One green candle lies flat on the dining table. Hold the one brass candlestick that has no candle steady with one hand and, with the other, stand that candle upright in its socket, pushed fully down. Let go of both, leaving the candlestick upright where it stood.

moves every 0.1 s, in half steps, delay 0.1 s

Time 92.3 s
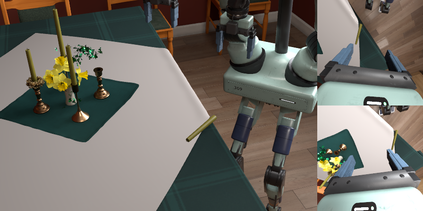C536 R492669610500600500587500450094e542623664 L552678567500600500587500450094e624627586

hold
R494510506496502504500 L498508502
R483524515493506509500 L494518504500502500500
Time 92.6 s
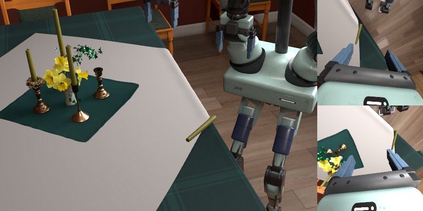C536 R492669610500600500587500450094e542623664 L552678567500600500587500450094e624627586

R470546528485512517500 L491536509500504500500
R457562540480516524500 L487550511
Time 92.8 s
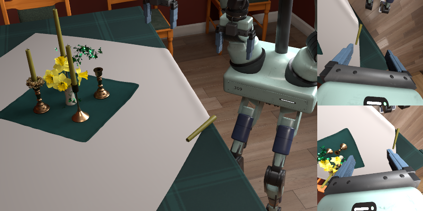C536 R491671611497600497586501449094e543622666 L551679567500600500587500450094e624627586

R450574546474518528500 L485564513500506500500
R446578548472518530500 L483572515500506500500
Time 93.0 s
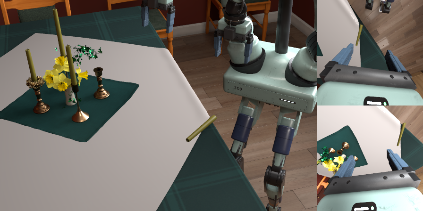C536 R487677615489599492583504444094e547622669 L550684568500600500586500449094e623627586

R444578547472520532500 L481576518500508500500
R444578547472520532500 L479578518500506500500
